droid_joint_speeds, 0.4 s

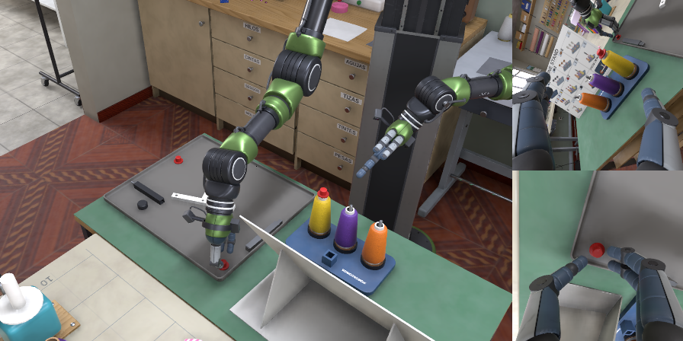R joints 10 28 57 12 -52 159, 674 -309 868, -8 -1 -100, -99 -11 8, 28, tips 0 -23 145, 12 22 146, -12 22 146. L joints -48 -30 125 3 -56 37, 376 -33 998, 87 -41 -28, -42 -30 -86, 126, tips 0 75 145, 12 -74 147, -12 -74 147. Torso joints 732. Base. Camera 1405 45 1787, -73 -27 -63, -35 94 0

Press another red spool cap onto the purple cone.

[0.00, 0.03, -0.15, 0.02, 0.12, -0.03, 0.78, 0.000, 0.000, 0.000, 0.000, 0.000, 0.000, 0.000, 0.000, 0.000, 0.00, 0.00, 0.00, 0.00, 0.00, 0.00, 0.00, 0.000, 0.000, 0.000, 0.000, 0.000, 0.000, 0.000, 0.000, 0.000, 0.000, 0.000, 0.000, 0.000]
